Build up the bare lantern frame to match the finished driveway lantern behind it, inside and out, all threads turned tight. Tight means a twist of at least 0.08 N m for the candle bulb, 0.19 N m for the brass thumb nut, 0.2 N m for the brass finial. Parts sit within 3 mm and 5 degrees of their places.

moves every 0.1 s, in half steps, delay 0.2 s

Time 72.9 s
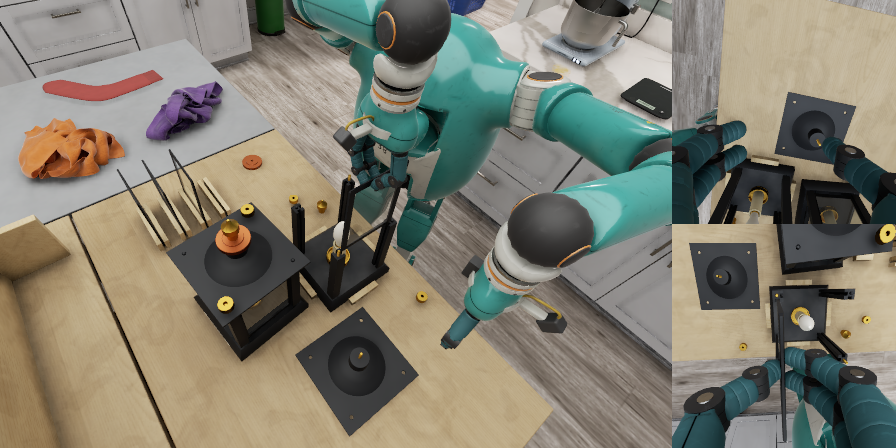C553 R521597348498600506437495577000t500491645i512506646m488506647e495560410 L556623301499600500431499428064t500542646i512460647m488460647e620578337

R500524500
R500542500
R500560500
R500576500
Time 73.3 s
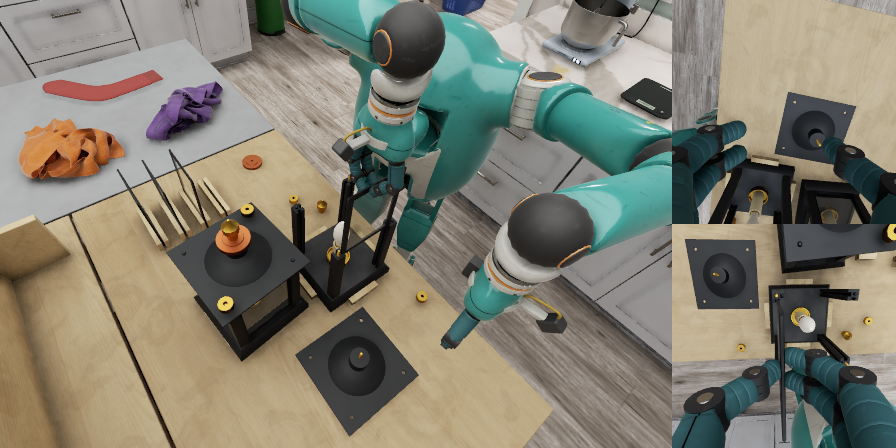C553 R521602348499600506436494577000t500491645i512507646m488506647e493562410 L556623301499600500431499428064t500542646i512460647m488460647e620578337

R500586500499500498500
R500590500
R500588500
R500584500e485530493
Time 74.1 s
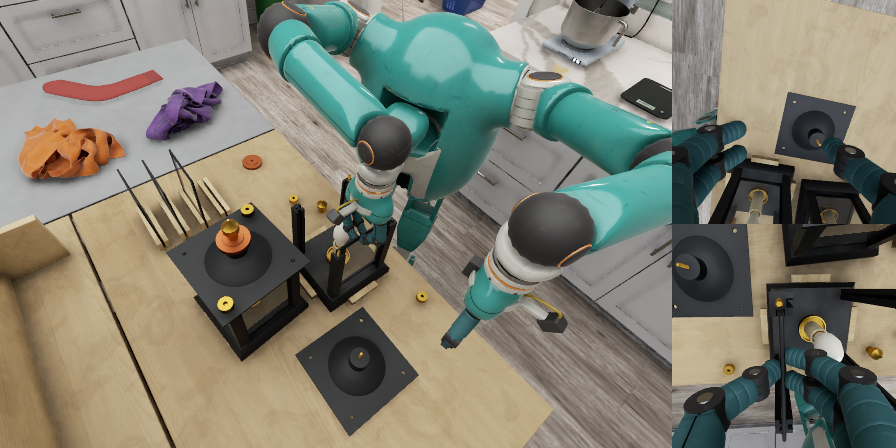C553 R521637347499600506436495577000t500491645i512507646m488506647e483575408 L556622301499600500431499428064t500542646i512460647m488460647e620578337

R500512500
hold
hold
hold
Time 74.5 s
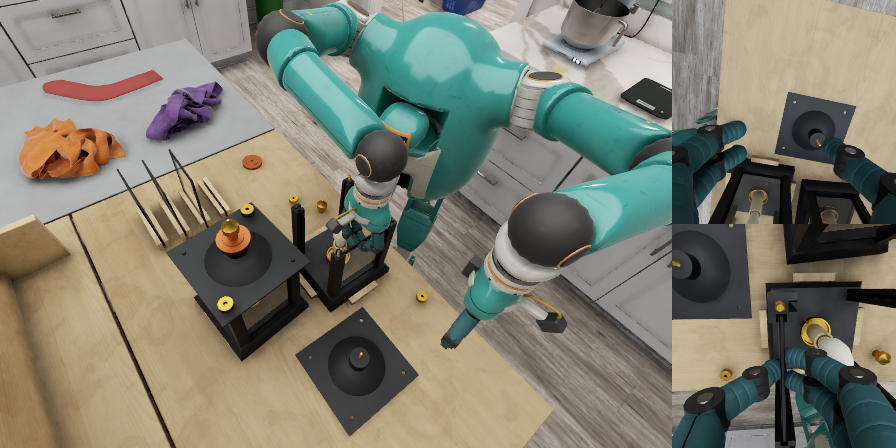C553 R521641347499600506436495577000t500491645i512507646m488506647e482577407 L556623301499600500431499428064t500542646i512460647m488460647e620578337

Rt500510496i500493497m500490496
Rt500499500i500499500m500499500
R500498500t500498500i500501500m500501500
R500494500t500497500i500503500m500503500
R498476501t500497500i500504500m500504500
R493454503500502500500t500493500i500508500m500511500
R475444514498512501500t500490500i500511500m500513499
R452448527499522503500t500493500
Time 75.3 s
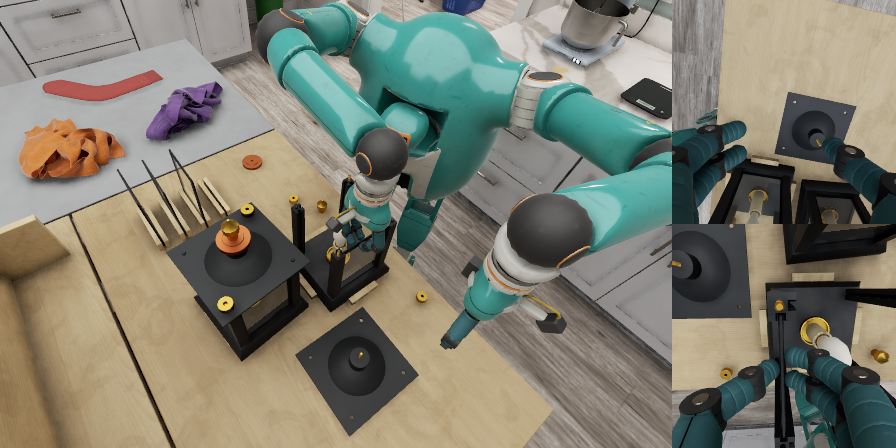C553 R520639347499600506436495577004t500487645i512509646m488508647e482576407 L556623301499600500431500428064t500542646i512460647m488460647e620578337

R423462540499534503500t500496500i500507501
R400480553498544501500
R386492561498550501500
R386498561499550503500i500501500e424484581
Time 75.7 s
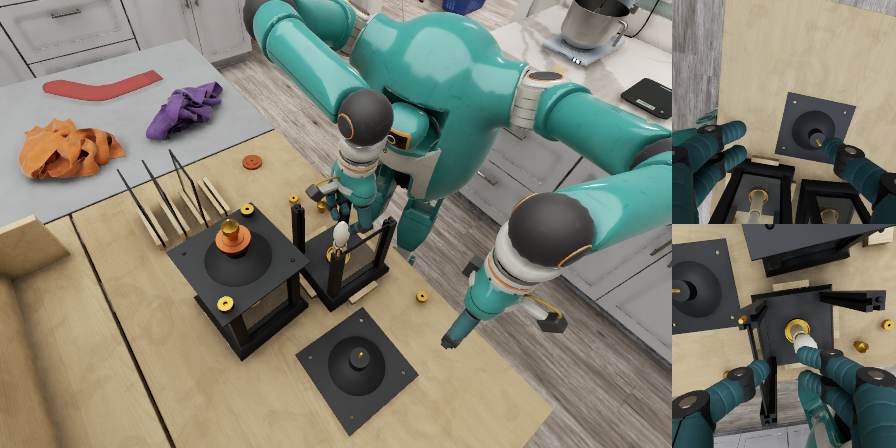C553 R511628353499600505449495586024t500479645i512519646m488520646e474570414 L556623301499600500431499428064t500542646i512460647m488460647e620578337

R386504561499550503500e431488584
R387506562499550503500e437496586
R386508561498550501500e444502583
R386514561500550500500e450506583
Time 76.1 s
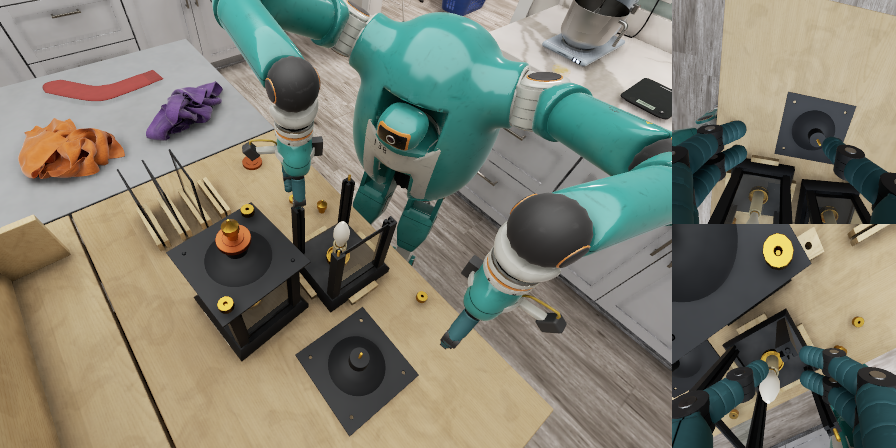C553 R486628366499600504484496599026t500478645i512521647m488521646e457567432 L556623301499600500431500428064t500542646i512460647m488460647e620578337

R387516562500550500500
R388514560499550503500
R386516561499550503500
R387518562498550501500
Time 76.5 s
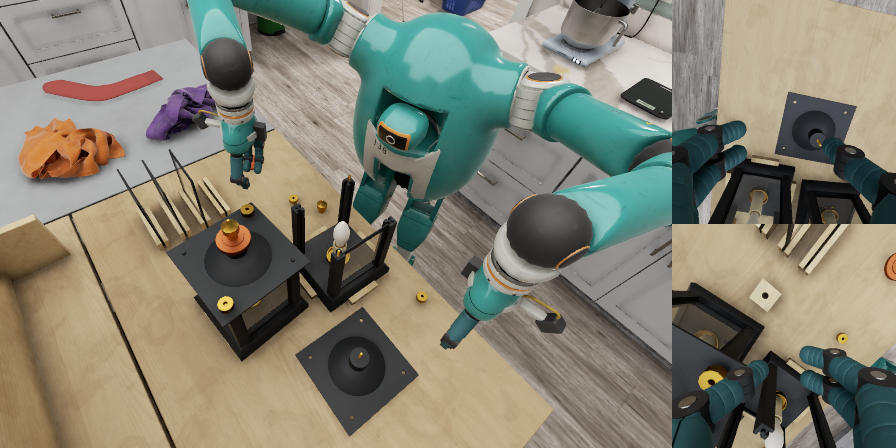C553 R462630380500600502522498598026t500478645i512521647m488521646e446568451 L556623301499600500431500428064t500542646i512460647m488460647e620578337

R387518562498550501500e483512567
R390518559500550500500
R400514553500544500500
R415516547501538502500
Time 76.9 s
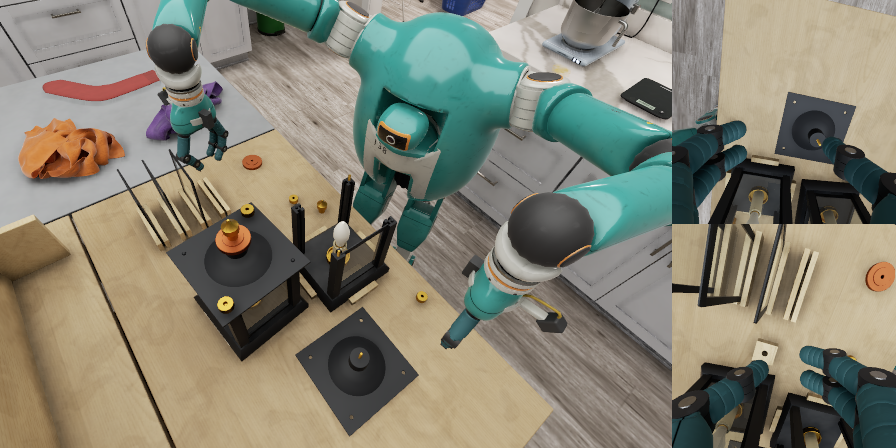C553 R437634393501600501557499582026t500478645i512521647m488521646e440572467 L556623301499600500431499428064t500542646i512460647m488460647e620578337

R441516531499526503500
R468520517498514501500
R488516507500506500500
R496510501
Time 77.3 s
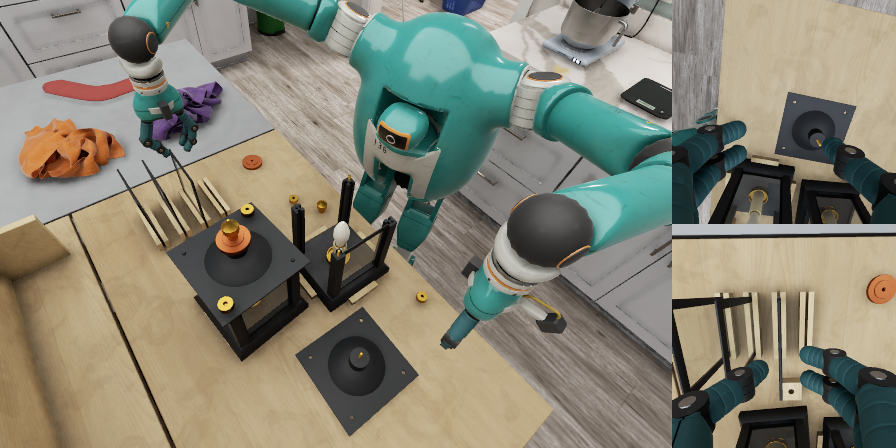C553 R420637403501600500577499563026t500478645i512521647m488521646e438575475 L556623301499600500431500428064t500542646i512460647m488460647e620578337

hold
R502502499
hold
hold
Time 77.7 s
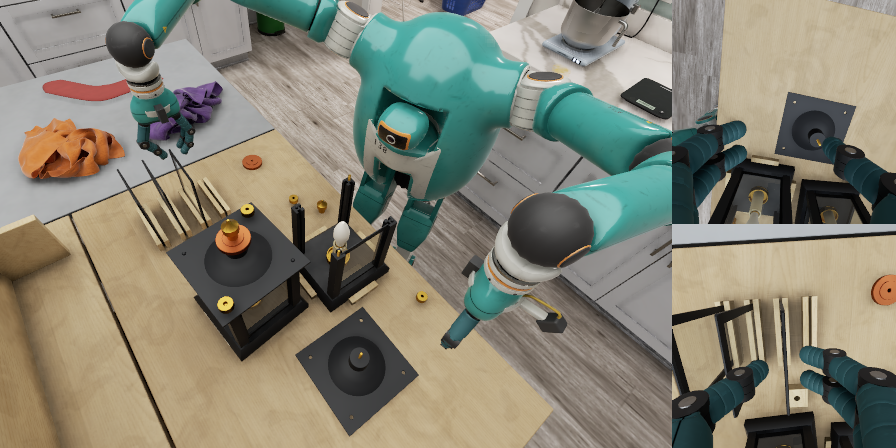C553 R418640404501600500579499561026t500478645i512521647m488521646e438576475 L556623301499600500431499428064t500542646i512460647m488460647e620578337

R502514499t500504500i500496500m500497500
R502528499t500505500i500495500m500496500
R503534501t500505500i500495500
R503532501498500501500t500505500i500495500m500496500
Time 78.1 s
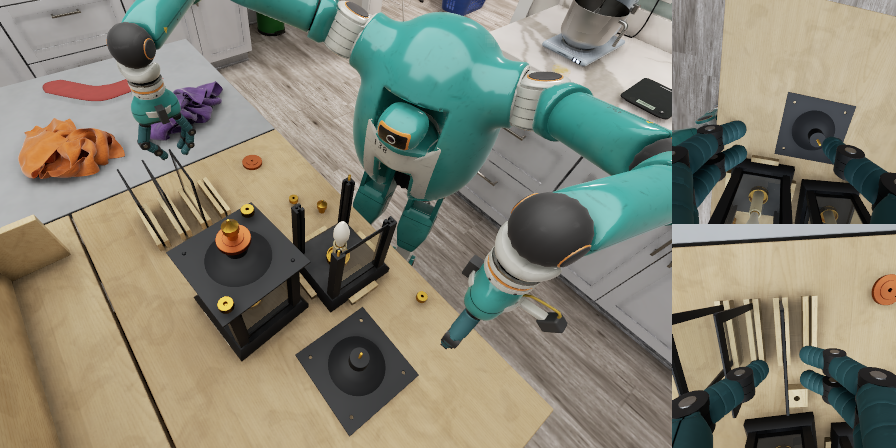C553 R418641404501600500579499561025t500479645i512521647m488521646e438576475 L556623301499600500431499428064t500542646i512460647m488460647e620578337

R500524500t500505500i500495500m500496500
R500514500t500505500i500495500m500496500
R500506500t500505500i500495500m500496500
Rt500505500i500495500m500496500
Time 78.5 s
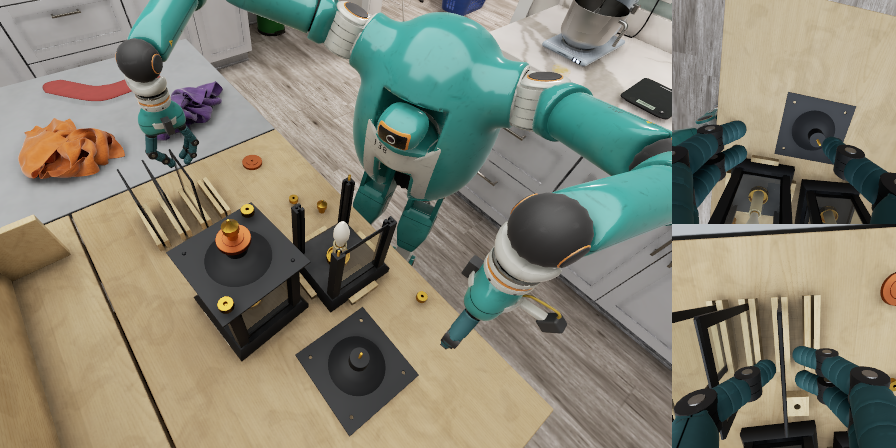C553 R418647404500600499579500561013t500485645i512515647m488516646e437578475 L556623301499600500431499428064t500542646i512460647m488460647e620578337

Rt500505500i500495500m500496500
Rt500505500i500495500m500496500
Rt500499500i500499500m500496501
Rt500499499m500496500
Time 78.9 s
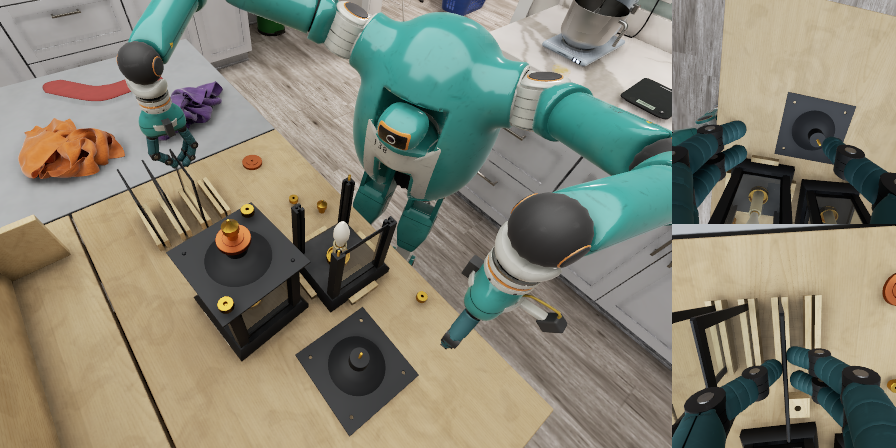C553 R418648404500600499579500561003t500491646i512510647m488512646e437578475 L556623301499600500431499428064t500542646i512460647m488460647e620578337

R500502500t500503499i500497499m500499500
Rt500512495i500491496m500496497
Rt500519491i500486494m500490495
Rt500522488i500482491m500485492
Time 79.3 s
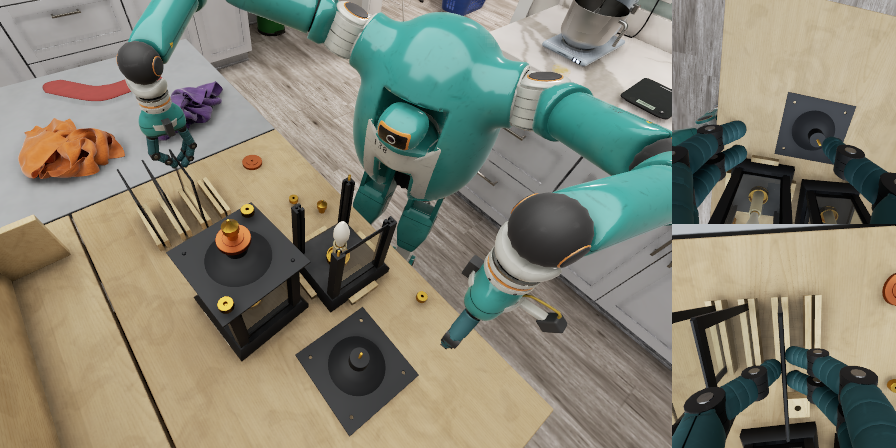C553 R418648404500600499579500561002t500490646i512509647m488509647e437578475 L556623301499600500431499428064t500542646i512460647m488460647e620578337

R500496500i500481491
R500488500t500520489
R500474500
R500460500
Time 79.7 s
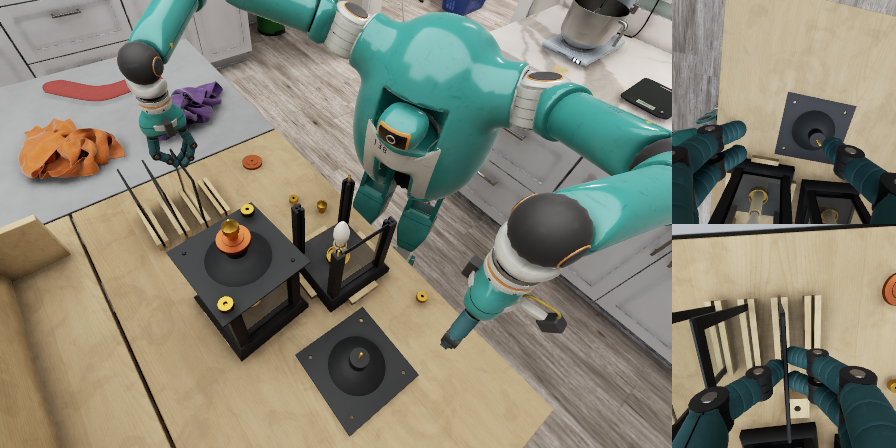C553 R419648404500600499579500561000t500493645i512508647m488509646e437578475 L556623301499600500431500428064t500542646i512460647m488460647e620578337

R504450499e506482498
R507448497e508478499
R525446493
R553440486
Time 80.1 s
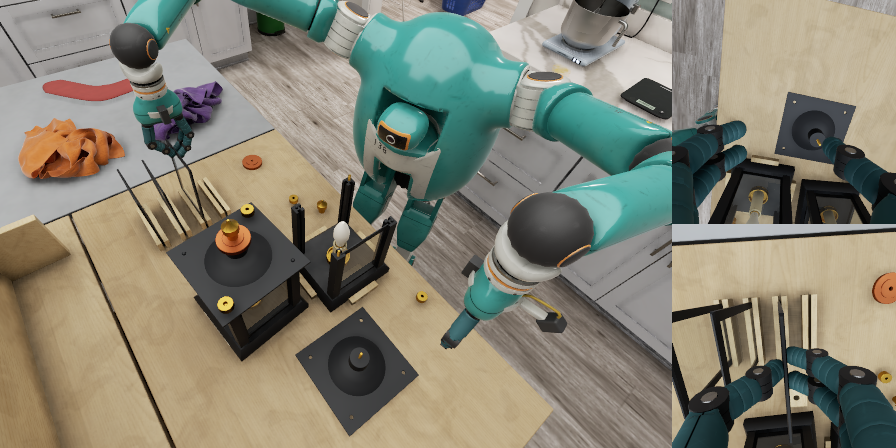C553 R419639404500600499579500561000t500493645i512508647m488509646e438576476 L556623301499600500431499428064t500542646i512460647m488460647e620578337

R576436480502500499500
R591426476501500497500
R599422473
R600422475501500497500e522460472
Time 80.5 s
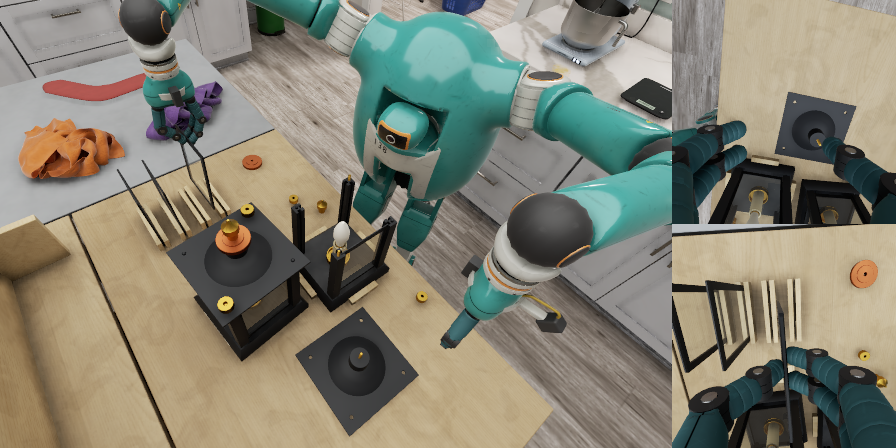C553 R431626401501600500579500561000t500493645i512508647m488509646e440571475 L556623301499600500431500428064t500542646i512460647m488460647e620578337

R600422475e528454466
R600422475501500497500
R601426472
R604434471501500497500
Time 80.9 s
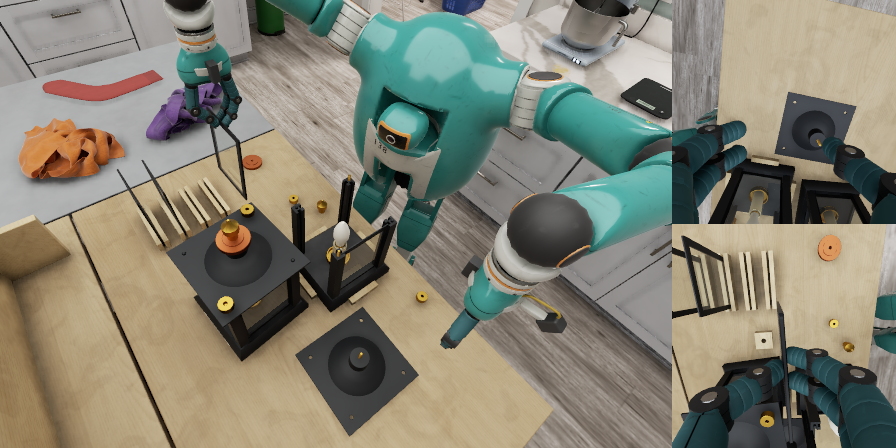C553 R453609395501600500579499561000t500493645i512508647m488509646e445562469 L556622301499600500431499428064t500542646i512460647m488460647e620578337

R611440471501500497500
R615448471501500497500e547458450
R619458470501500497500e553460448
R619472470e555466447
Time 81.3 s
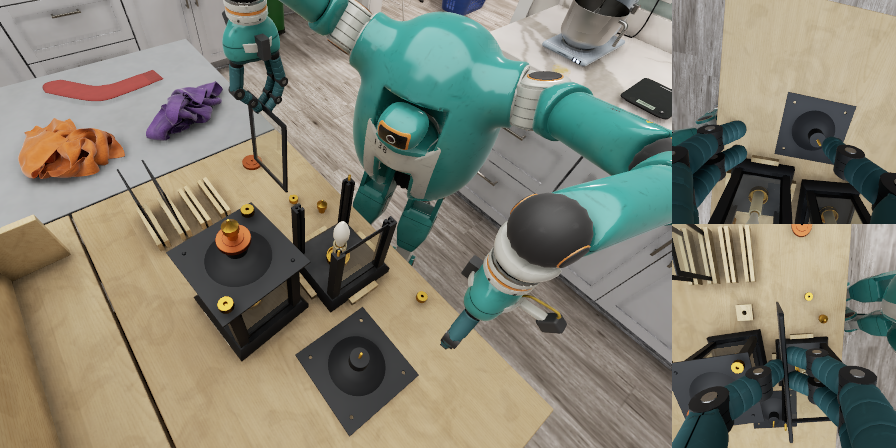C553 R476595389503600501579497561000t500493645i512508647m488509646e452554459 L556623301499600500431500428064t500542646i512460647m488460647e620578337

R623482468500500496500e557472446
R625492467
R619500470
R605500473
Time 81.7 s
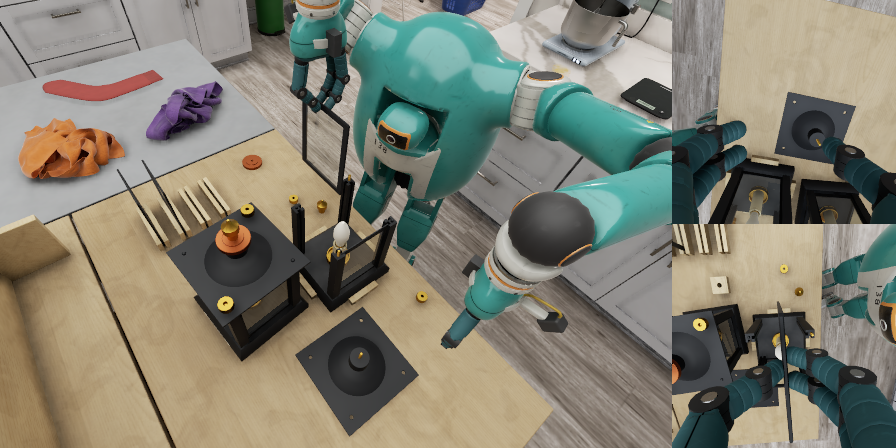C553 R502589382504600502579495561000t500493645i512508647m488509646e464546447 L556622301499600500431499428064t500542646i512460647m488460647e620578337

R580504480499500498500
R547514488
R524518495
R507514497
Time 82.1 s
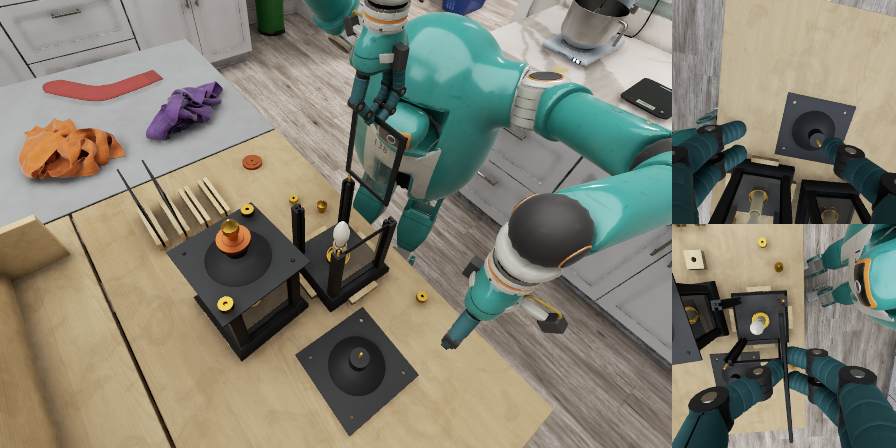C553 R523590377505600502579495561000t500493645i512508647m488509646e477543436 L556623301499600500431499428064t500542646i512460647m488460647e620578337

hold
R498502501
hold
hold
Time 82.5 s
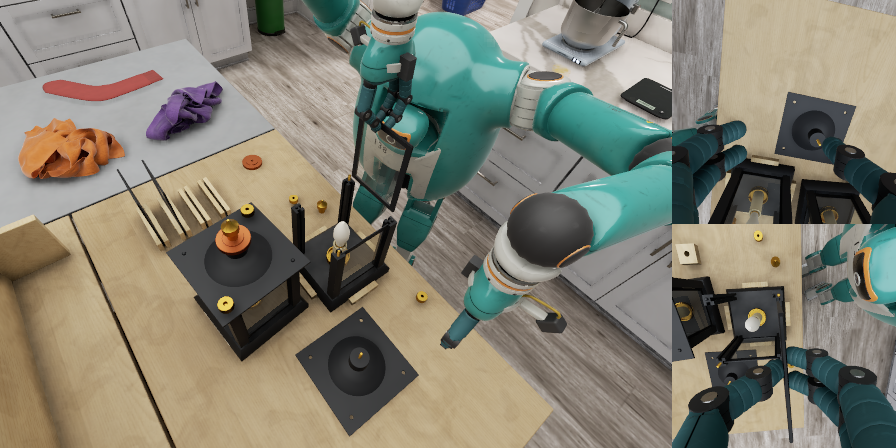C553 R524592376505600502579495561000t500493645i512508647m488509646e478544434 L556623301499600500431500428064t500542646i512460647m488460647e620578337

R500500500
R500508500502500499500
R500522500502502499500
R498526501502504499500
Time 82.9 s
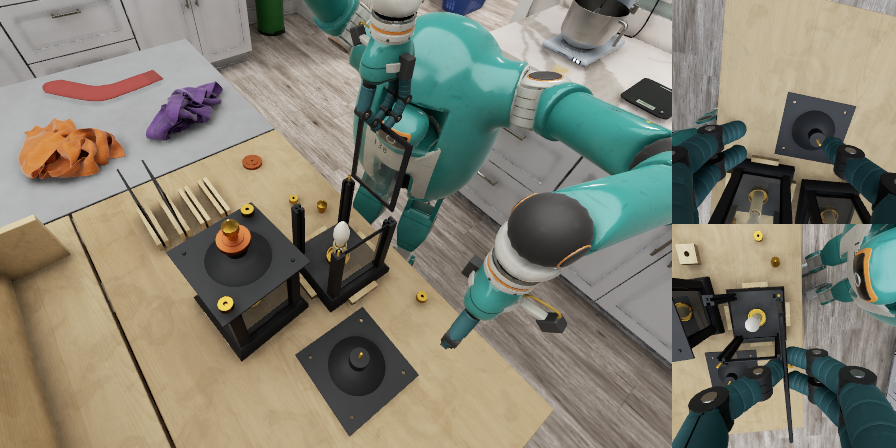C553 R524593376505600502579495561000t500493645i512508647m488509646e478544435 L556623301499600500431499428064t500542646i512460647m488460647e620578337

R497518499
R500508500
R500502500
R500500500
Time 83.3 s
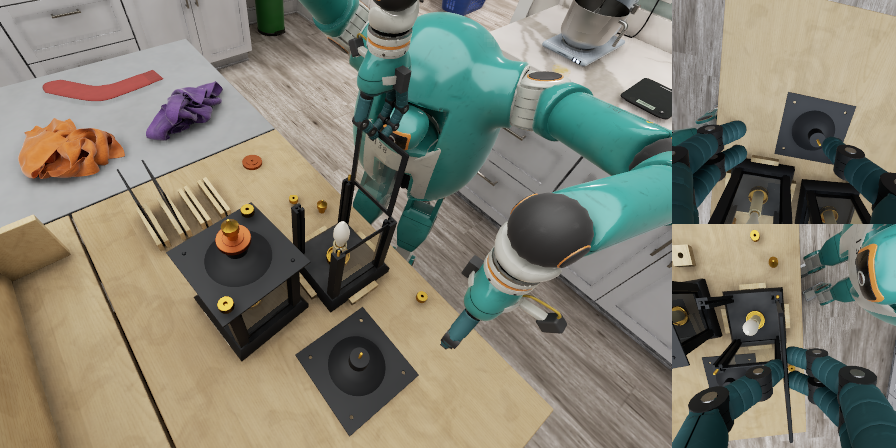C553 R524597376506600503580493560000t500493645i512508647m488509646e476545434 L556623301499600500431500428064t500542646i512460647m488460647e620578337

Rt500519490i500481491m500485493
hold
R500504500501500502500
R500510500503500501500
R500518500
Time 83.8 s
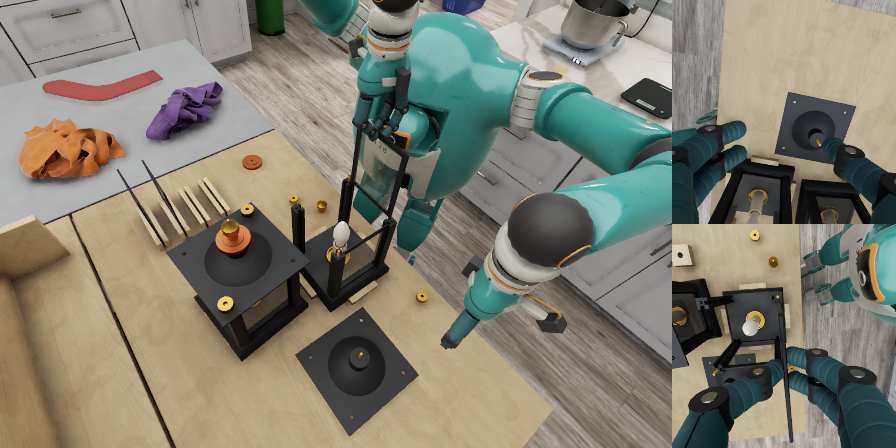C553 R524597376506600503580494560000t500493645i512508647m488509646e476545434 L556623301499600500431499428064t500542646i512460647m488460647e620578337

R500522500
R500536500e497504497
R500556500
R500574500
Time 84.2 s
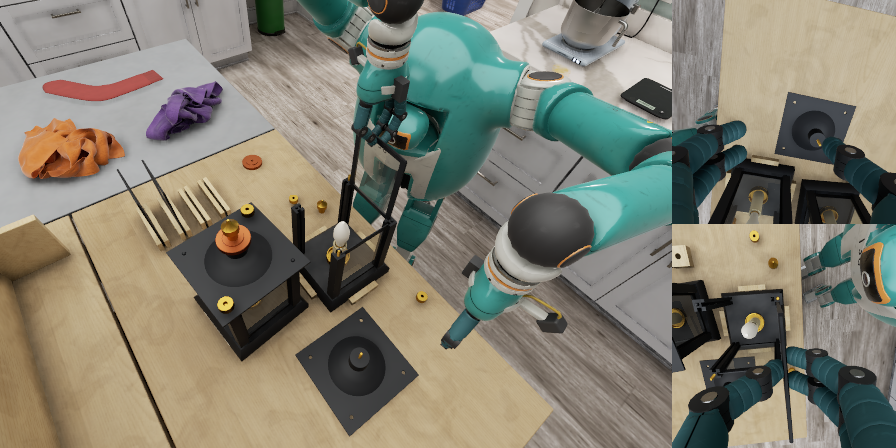C553 R524601376505600504580493560000t500493645i512508647m488509646e476546433 L556623301499600500431499428064t500542646i512460647m488460647e620578337

R500580500
R500586500
R500586500
R500582500
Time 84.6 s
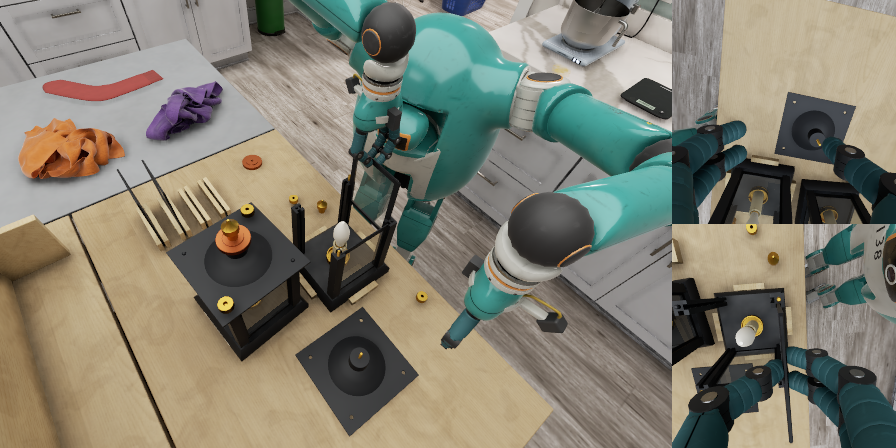C553 R524616376505600504580493559000t500493645i512508647m488509646e474550430 L556622301499600500431499428064t500542646i512460647m488460647e620578337

R500576500
R500564500
R500544500
R500526500
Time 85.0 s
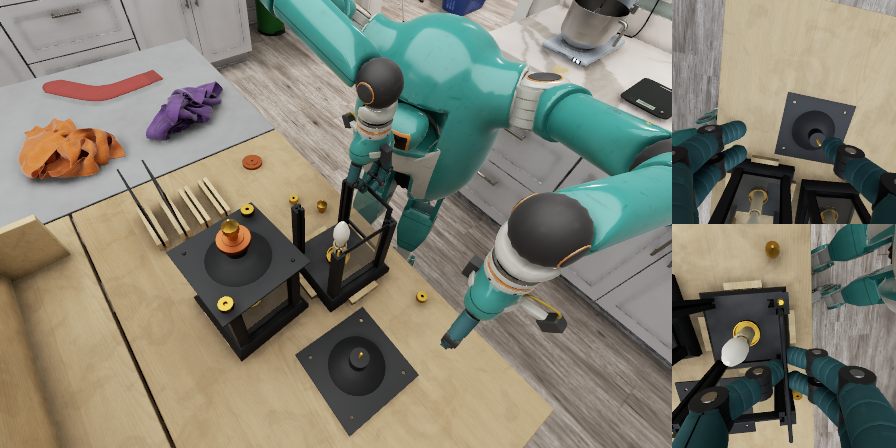C553 R524634376505600505580493559000t500493645i512508647m488509646e472556426 L556623301499600500431499428064t500542646i512460647m488460647e620578337

R500514500
R500506500
hold
hold
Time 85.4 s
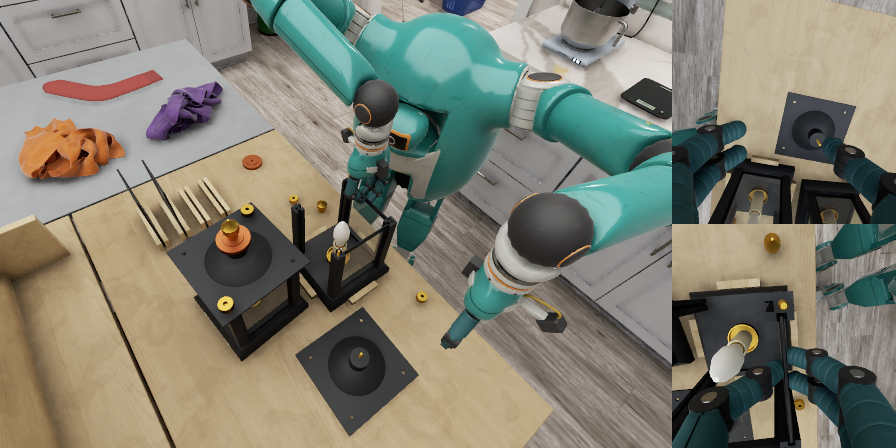C553 R524641376505600504580493559000t500493645i512508647m488509646e471559424 L556623301499600500431499428064t500542646i512460647m488460647e620578337

Rt500510496i500490496m500492497
R500498500t500501500i500499500m500499500
Rt500499500i500501500m500501500
R500494500t500498500i500503500m500503500
R500476500t500497499i500504499m500504499
R497456499t500491499i500508499m500508499e506476517
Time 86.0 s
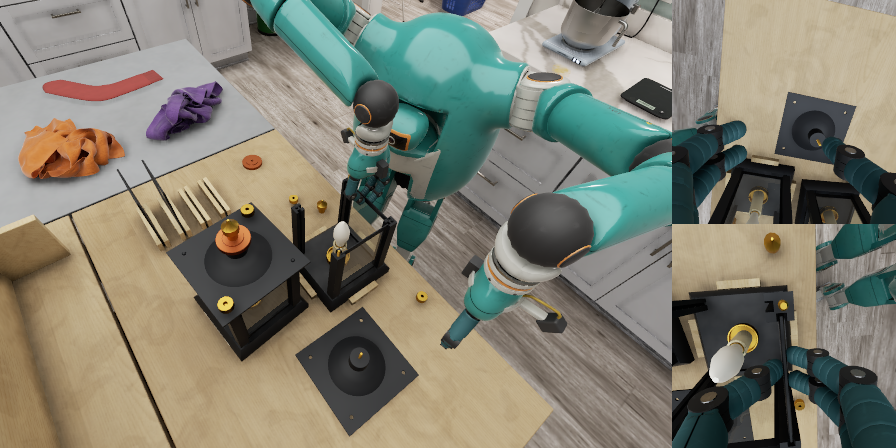C553 R524641376505600504580493559002t500491646i512510648m488510647e471559424 L556623301499600500431500428064t500542646i512460647m488460647e620578337

R487444501t500487499i500511499m500511500e500474523
R478446504t500489500i500509500m500507501
R462470506500500500500i500505500m500504501
R451486506
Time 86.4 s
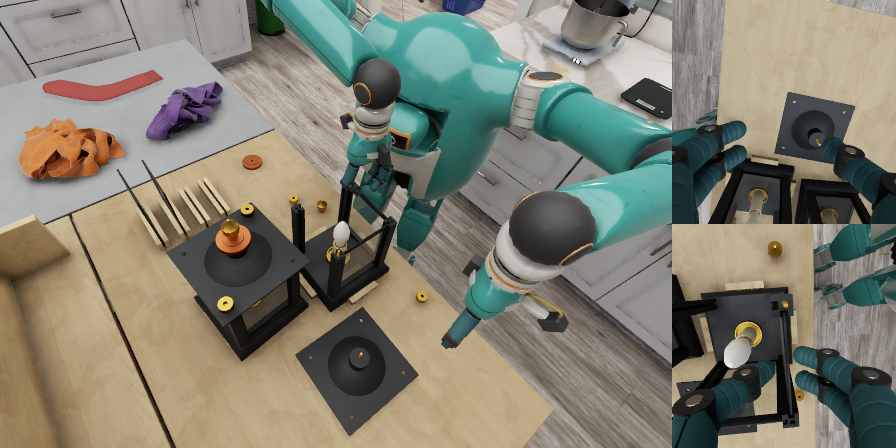C553 R522631376505600504580493559020t500481645i512518646m488519646e472555427 L556622301499600500431499428064t500542646i512460647m488460647e620578337

R445498508501500502500
R445502508
R445502508499500503500
R445504508
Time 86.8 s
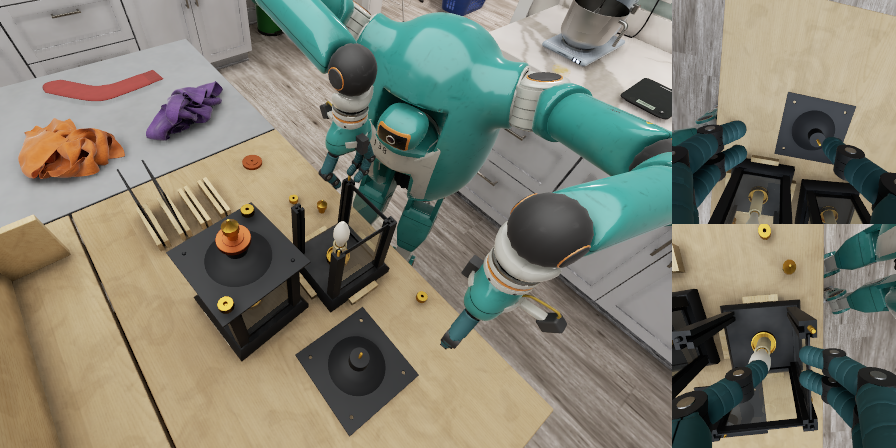C553 R512628378505600504580494559026t500477645i512521647m488521647e466555433 L556623301499600500431499428064t500542646i512460647m488460647e620578337

R445504508
R445504508
R445504508
R445504508
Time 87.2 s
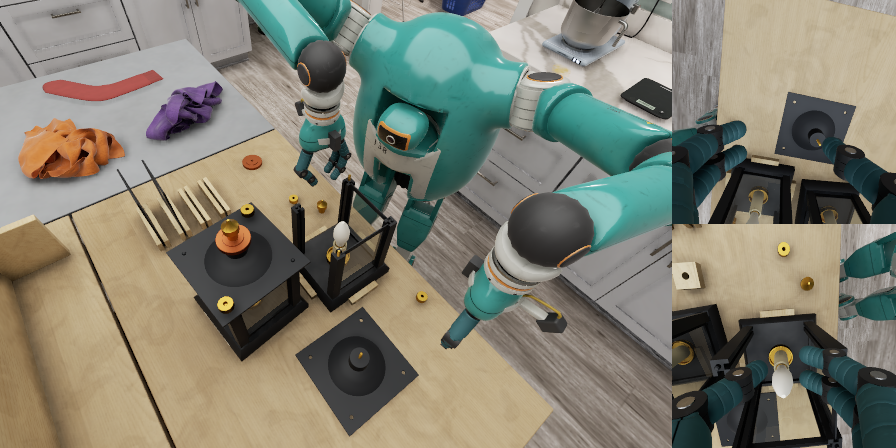C553 R500629380504600503580495560026t500477645i512521647m488521647e460557439 L556623301499600500431499428064t500542646i512460647m488460647e620578337

R439504508498500501500
R429506510
R409508513499498503500e471512543
R391510516
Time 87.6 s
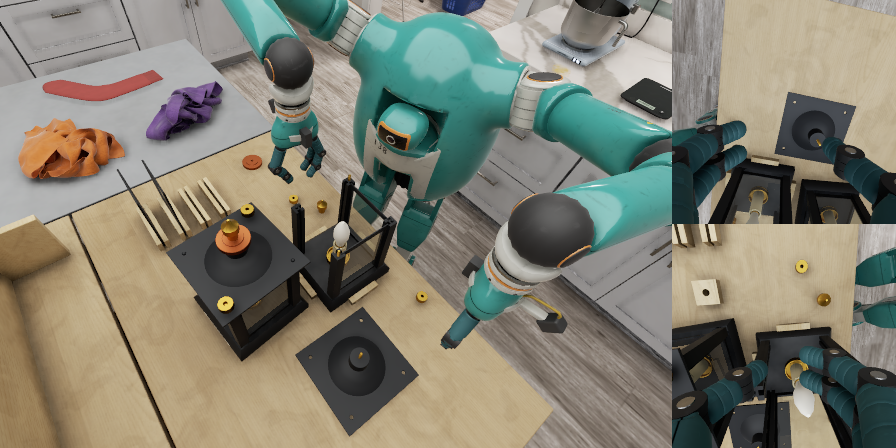C553 R487630382504600503580495560026t500477645i512521647m488521647e454559445 L556623301499600500431499428064t500542646i512460647m488460647e620578337

R379510519
R375512520499500503500
R377512519
R377510519499500503500
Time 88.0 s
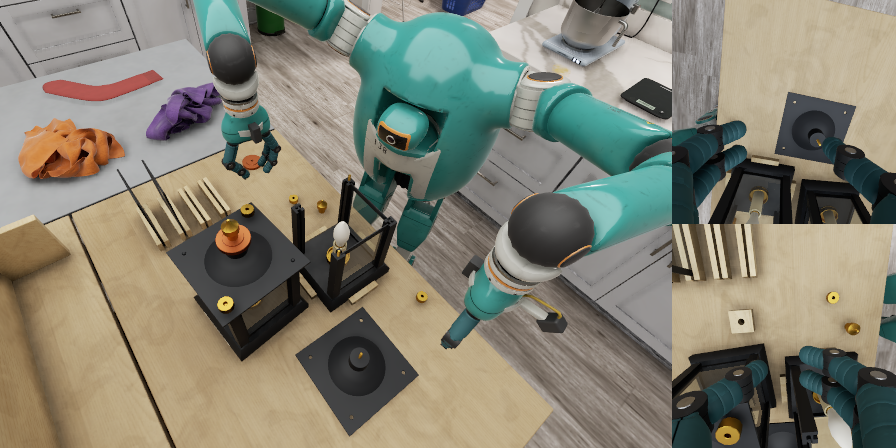C553 R464632385503600502580496560026t500477645i512521647m488521647e447564455 L556623301499600500431499428064t500542646i512460647m488460647e620578337

R374510518e486518525
R374510518499498503500
R379510519
R380512518499500503500
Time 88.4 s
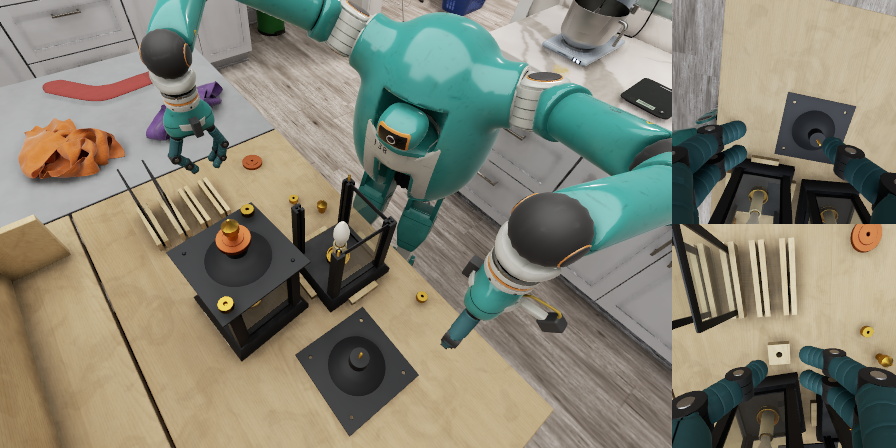C553 R436634390503600501580497560026t500477645i512521647m488521647e442569462 L556622301499600500431499428064t500542646i512460647m488460647e620578337

R391510516500500504500
R411508513
R441512508
R467518504
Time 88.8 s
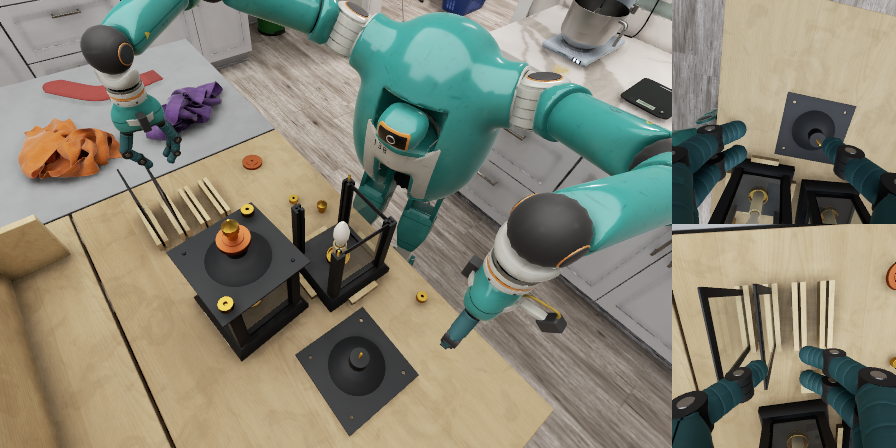C553 R412637394501600501579499561026t500477645i512521647m488521647e440574462 L556623301499600500431499428064t500542646i512460647m488460647e620578337

R487516501
R496510501498500501500
hold
R502502499
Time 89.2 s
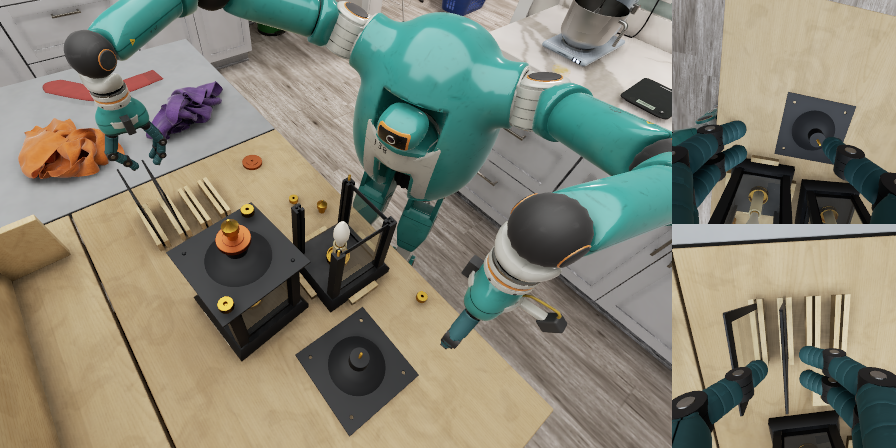C553 R406640394501600500579499561026t500477645i512521647m488521647e439577460 L556623301499600500431499428064t500542646i512460647m488460647e620578337

hold
hold
R500512500t500504500i500496500m500496500
R502526499i500495500m500495500
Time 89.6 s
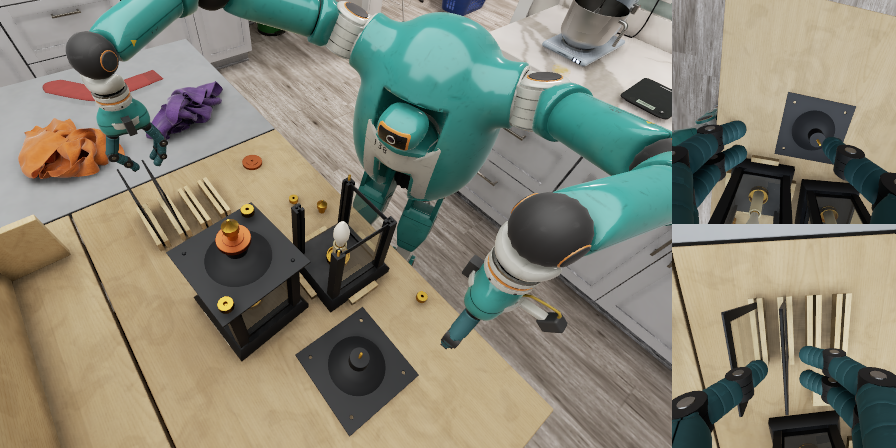C553 R406640394501600500579500561026t500477645i512521647m488521647e439578461 L556623301499600500431499428064t500542646i512460647m488460647e620578337

R502534499t500504500m500495500
R502534499t500504500i500495500m500495500
R500524500t500504500i500495500m500495500
R500514500t500504500i500495500m500495500
